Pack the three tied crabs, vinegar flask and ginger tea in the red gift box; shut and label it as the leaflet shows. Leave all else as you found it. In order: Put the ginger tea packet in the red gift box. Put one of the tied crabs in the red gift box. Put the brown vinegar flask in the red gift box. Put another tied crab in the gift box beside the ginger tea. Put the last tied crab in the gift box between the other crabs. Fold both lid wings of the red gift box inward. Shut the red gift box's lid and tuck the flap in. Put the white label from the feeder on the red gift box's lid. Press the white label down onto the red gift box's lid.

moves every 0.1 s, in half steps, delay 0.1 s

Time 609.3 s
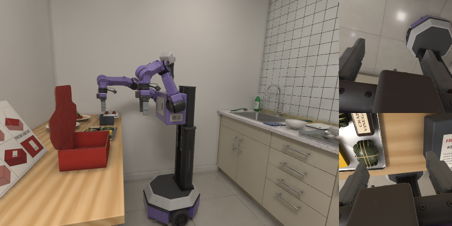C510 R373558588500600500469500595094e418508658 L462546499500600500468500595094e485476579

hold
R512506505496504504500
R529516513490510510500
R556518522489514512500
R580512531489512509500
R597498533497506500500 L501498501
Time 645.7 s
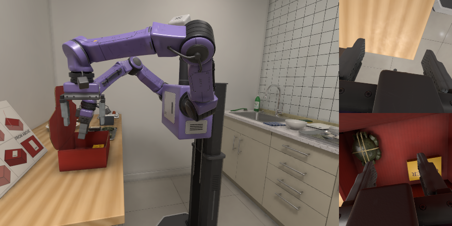C510 R396567453478597496473498596067e442478526 L430536391498600509596500528094e514474376

R472488624504502493500e494488598
R470484623504502490500e495494596
R470484623502500489500e499500595
R469482621502500489500e503506593
R468484623502500489500e506510590
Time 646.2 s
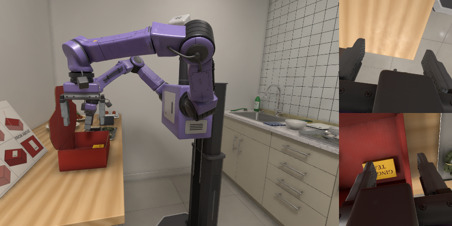C510 R390563484483599499473496596067e441474549 L430536391498600508596500528094e514474376

R468484623502502489500e509514585
R468484623502502489500e510516580
R468488623502502489500e511520573
R466490621503500491500e511524568
R466498621503500491500e511526562
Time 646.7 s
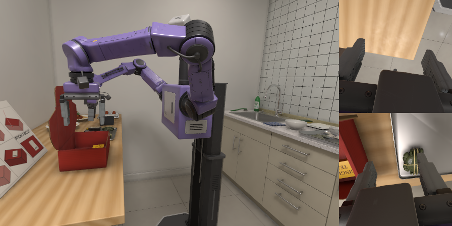C510 R382559513492600500474498596067e443478569 L430536391498600508596500528094e514474376

R465502623501500493500e510528556
R465508623501502493500e507530551
R466512621501502493500e506534546
R465518620e503536541
R465526617501500496500e500538535
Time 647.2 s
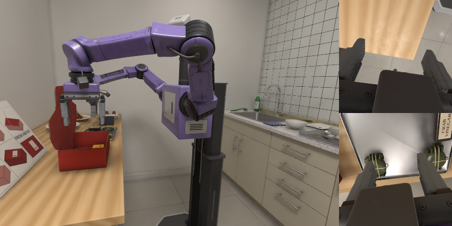C510 R374560541498600500474500597067e446485582 L430536391498600508596500528094e514474376

R467536612
R470544600
R478550570
R489550539
R496536513
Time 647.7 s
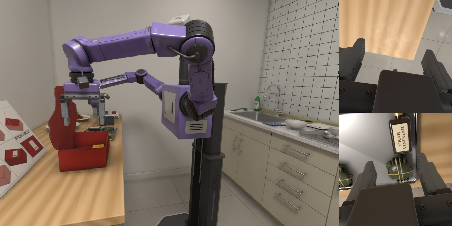C510 R367568565500600500474500597067e445493589 L429536391498600508596500528094e514474376

R499516504
hold
R500498500
hold
R499502499
R493520499500504500500
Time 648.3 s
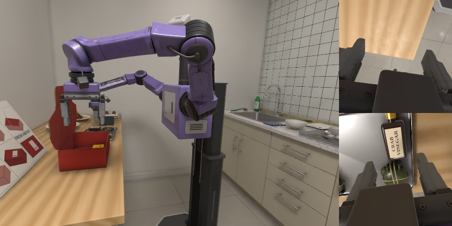C510 R366573567500600500474500597067e444495589 L430536391498600508596500528094e514474376

R487542499500506500500
R487562499e477528489
R490570499500504500500e478532491
R494564500
R499548501
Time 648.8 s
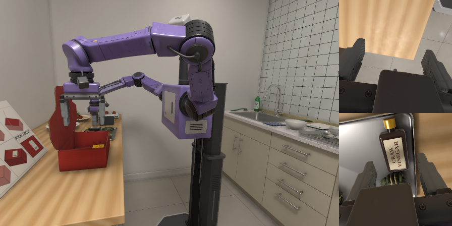C510 R364583567500600500477500597067e440499587 L429536391498600508596500528094e514474376

R500526500
hold
hold
hold
R500498500500500500473
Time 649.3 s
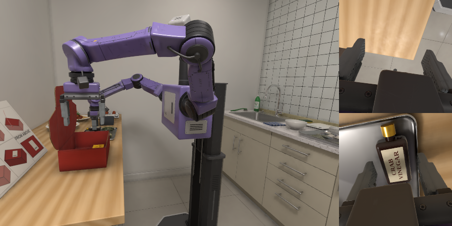C510 R364589567500600500478500597067e439501586 L430536391498600508596500528094e514474376

hold
hold
hold
hold
R500500500500500500495
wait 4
R503500500
hold
hold
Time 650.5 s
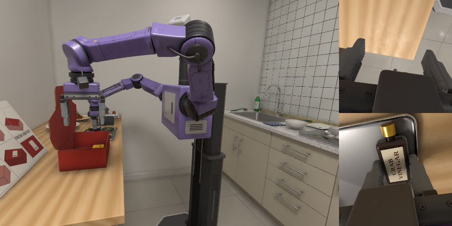C510 R364589567500600500478500597043e439501586 L430536391498600508596500528094e514474376

hold
R500472500
R500444497
R509424478499496499500
R521428454499490499500e519468504
R535448421499478499500e514472500
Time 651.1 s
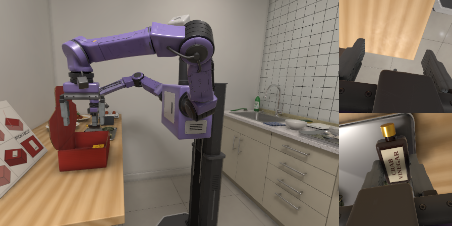C510 R364583567500600500478500597043e441498587 L429536391498600508596500528094e514474376

R543470398499466499500e507476493
R550482385497456497500e499478483
R550480379496448499500e495480479
R551476381497446497500e492480473
R551470381497444497500e489480468
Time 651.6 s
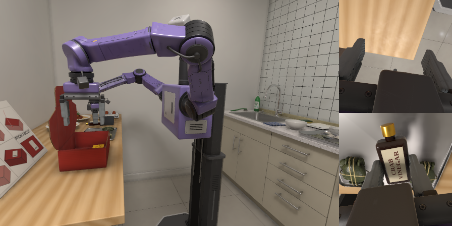C510 R374573543501600499451502587043e442492584 L429536391498600508596500528094e514474376

R551470384497442497500e489480462
R551470384496442499500e487482458
R551472384497442500500e484484452
R550472382499444499500e481486447
R550474382499448499500
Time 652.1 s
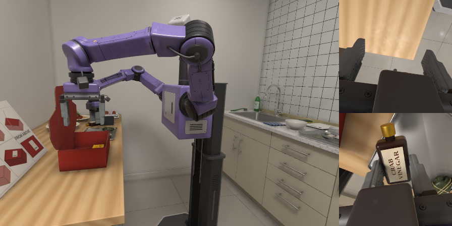C510 R386566516503600498417504556043e440487575 L429536391498600508596500528094e514474376

R550478382499450499500
R550480382497452500500
R550482382499454501500e486494427
R550484382499456501500e486498424
R550488382500458503500e489502418
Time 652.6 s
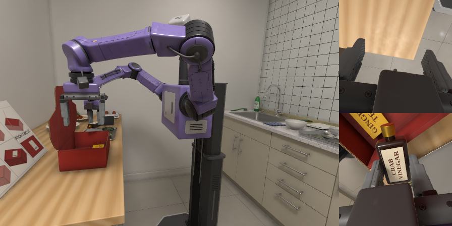C510 R397561488504600499402504518043e435484559 L429536391498600508596500528094e514474376

R550492382499462504500
R550494382499464504500
R548494384499466504500
R546498389499468504500e504514411
R535514415499476501500
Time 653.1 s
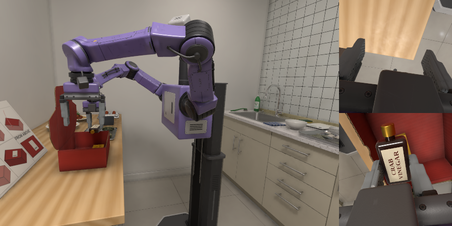C510 R409559460502600500401502486043e434484537 L429536391498600508596500528094e514474376

R522526447499484501500
R509522476
R501510493
hold
hold
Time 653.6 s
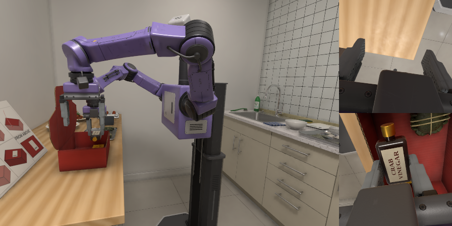C510 R414563448500600500403500474043e434488527 L429536391498600508596500528094e514474376

hold
hold
hold
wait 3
R499522501
R499546501
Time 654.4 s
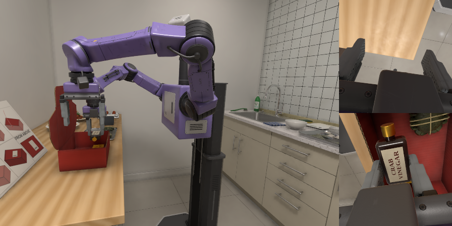C510 R414563448500600500403500474043e434488527 L430536391498600508596500528094e514474376

R500576503
R500590500e483542489
R501592499
R501582499
R500562500
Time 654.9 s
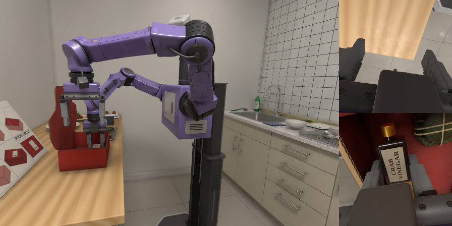C510 R414582448500600500403501474043e431495524 L429536391498600508596500528094e514474376

R501546501
R501526501
hold
hold
R500500500500500500510
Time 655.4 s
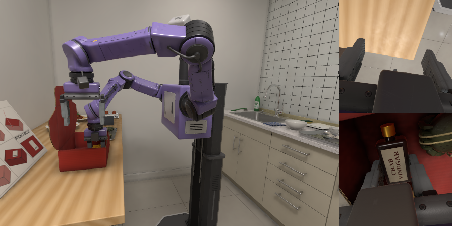C510 R414590448500600500403500474043e430500522 L430536391498600508596500528094e514474376

hold
hold
hold
R500494500
R500472500
R500442500e506474514
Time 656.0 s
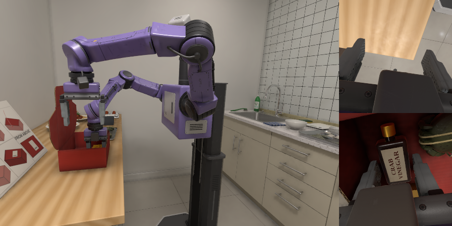C510 R414589448500600500403500474053e430500522 L430536391498600508596500528094e514474376

R500408500e511460521
R502390504500502500500e515452522
R498398520499516499500e515450533
R493424540498532496504
R487460567497550494500
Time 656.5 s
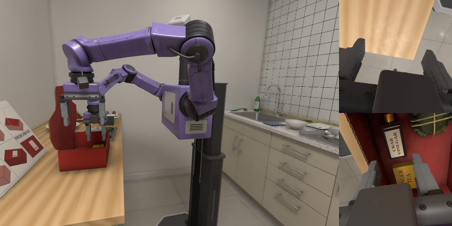C510 R414568450500600499402500480055e433490527 L430536391498600508596500528094e514474376

R483488588497560494504
R480500607497566497500
R477500618497566500504e516466600
R477496624497566503500e525470605
R479494625497564503504e532472604
